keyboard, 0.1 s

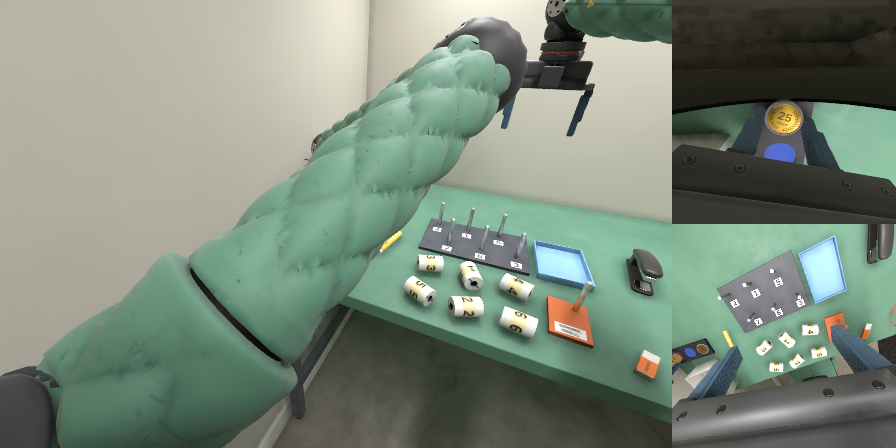R 425 133 644, 0 100 0, 79 0 -61, 110. L -46 436 844, -9 99 7, 65 0 76, 45. Camera 471, 0 50 87, 100 1 0

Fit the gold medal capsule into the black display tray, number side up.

L> a1 f3 x4
